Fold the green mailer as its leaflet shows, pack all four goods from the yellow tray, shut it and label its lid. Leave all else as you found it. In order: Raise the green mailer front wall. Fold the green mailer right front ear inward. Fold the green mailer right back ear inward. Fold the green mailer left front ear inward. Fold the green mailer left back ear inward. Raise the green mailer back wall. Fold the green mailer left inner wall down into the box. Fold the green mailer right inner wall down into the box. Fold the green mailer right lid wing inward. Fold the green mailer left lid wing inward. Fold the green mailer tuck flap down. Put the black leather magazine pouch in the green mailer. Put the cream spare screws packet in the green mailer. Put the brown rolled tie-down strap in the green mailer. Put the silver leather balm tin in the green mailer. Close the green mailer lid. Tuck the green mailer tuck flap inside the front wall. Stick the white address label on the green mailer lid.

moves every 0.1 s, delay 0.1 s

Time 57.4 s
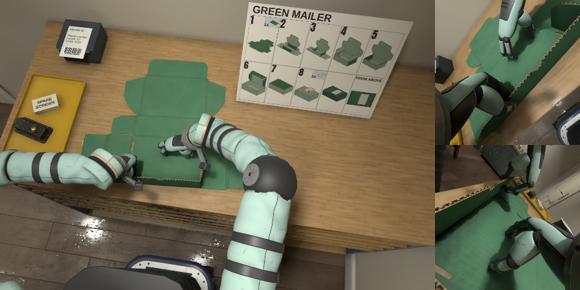C569 R476732330502600500401502514060t513503604i518575605m503575605e526638285 L445724310496595468487467406000t513468603i517458603m504457603e369674298

hold
hold
L500499500500500500500
Rm500501501
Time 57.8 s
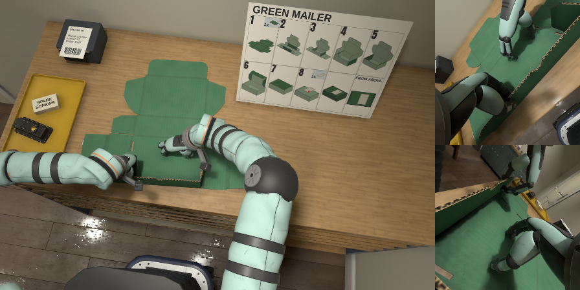C569 R475732330501600500401501514059t513503604i518575605m503575604e526638285 L445724310495595468487468406000t513468603i517458603m504457603e369674298

hold
Rm500501502
Lt501476488i498517490m500505497
Lt500491497i499506497m500502499
Lt500501500i500499500m500499500
Ri499501500 Lt500501500i500499500m500498500
Rm500502502 Lt500501500i500498500m500497500
Lt500501499i500498500m500497500
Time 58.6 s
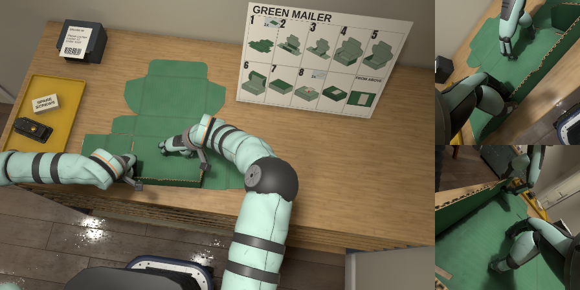C569 R475732330501600501401501514059t513503604i517575605m503575605e527638285 L445724310496595468487467406002t513471603i517456604m504456603e369674298

Lt500505500i500493501m500492501
Lt499512500i500486501m500486501
Lt499520501i500481502m500483502
Ri501500500m500503502 Lt499526500i500479501m499482501
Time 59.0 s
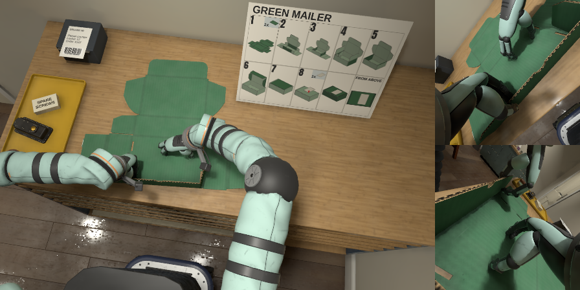C569 R475732331501600501401501514059t513503604i517576605m504575605e527638285 L445724310496594468487467406027t513483604i517443605m504442605e369675298

Li500484501m499484501
Lt500507500i500490500
Lt500497501
R501505498m499503502 Lt500495501
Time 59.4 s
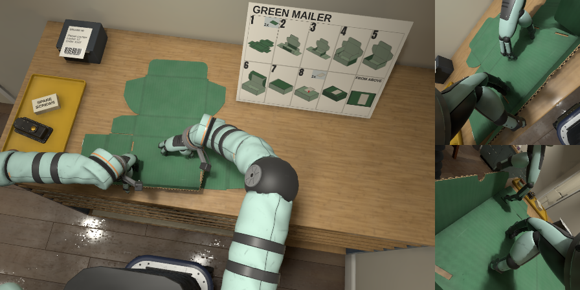C569 R475732331501600501401501514059t513503604i518576605m504575605e527638285 L445724310496594468487467406060t512500604i517427606m503427606e369674298

hold
Rm499504502 Lt501496500
L500497498
L499486490501498500500t501496500
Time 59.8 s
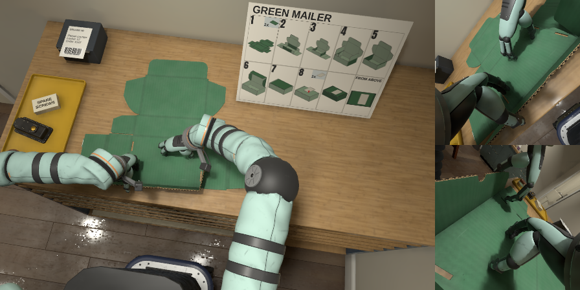C569 R475732330501600501401501514059t513503604i518576605m503575605e527638285 L445724310496595468487467406056t513495604i517426606m503427606e369674298

L498474481505498499500t500498500
L493465478510503498500t500501500
L485462482515510496500
L475471497519522493500
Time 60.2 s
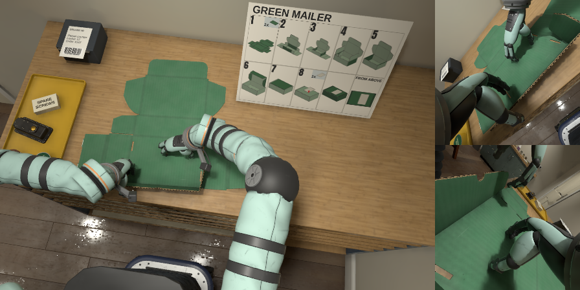C569 R476732330501600501401501514060t513503604i518576605m503576605e527638285 L441710302498598483481483403055t513494605i517426606m503427606e363665298

L467482512521531491500
L467488517520531492500
L472491515518526494500
Rm500505502 L484495509511515496500
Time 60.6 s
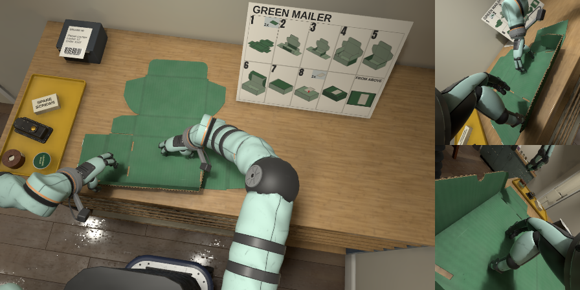C569 R475732330501600501401501514059t513503604i518576605m503574605e527638285 L428704309509599510441514420056t513495604i517426606m503427606e337667281

L496498503504505499500
L501499501501501500500
Rm500506502
hold
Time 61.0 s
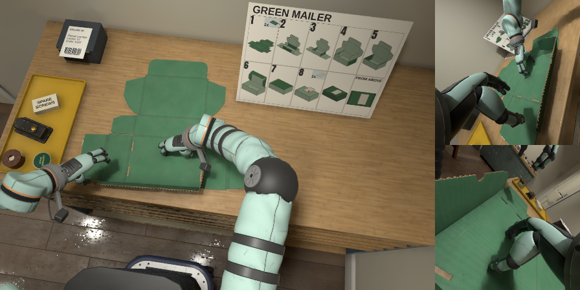C569 R476732330501600501401501514060t513503604i518576605m504575605e527638285 L427704310510599514438517424056t513495604i517426606m503427606e334666278

hold
Rm499506501
hold
L500500500
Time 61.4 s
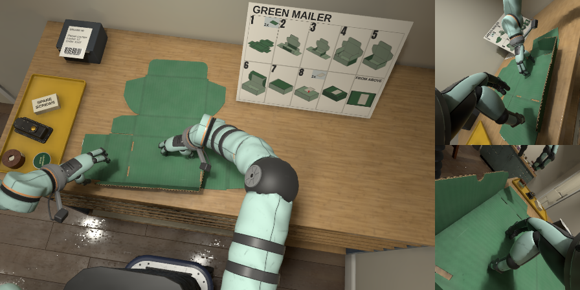C569 R475732330501600501401501514060t513503604i518576605m504575605e527638285 L427704310511599514438517424056t513495604i517426606m503427606e334666278

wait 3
Li500499500m500501500
Rm499506502 Lt500504500i499495500m500510497
Lt500509500i498490500m501526485
Lt500513499i496487498m501532469
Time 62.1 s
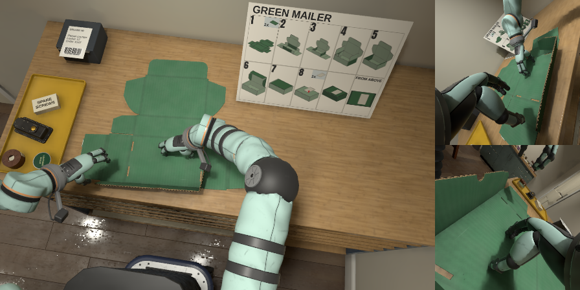C569 R476732330501600501401501514060t513503604i518576605m503575605e527638285 L427704310511599514438517424056t513499605i517421606m504439601e334666278

Lt500512499i496490498m501524466
Rm499507502 Lm501512475
Lm501504489
Lm501502494
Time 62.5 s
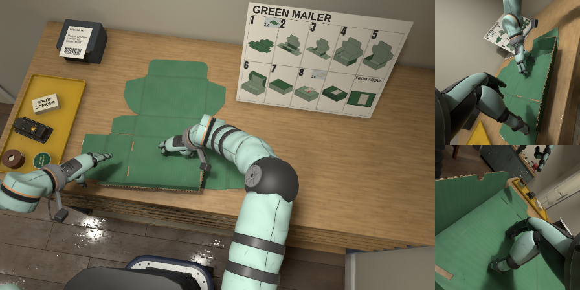C569 R476732330501600501401501514060t513503604i518576605m503575605e527638285 L427704310511599514438517424061t513510603i513411604m505463567e334666278

Lm500500496
R501506499 L502506498t500492501i500505502
R500507499499500497500 L505519493t500488497i500510499
R500508499498500496500m500507501 L506532490t500485491i500511496
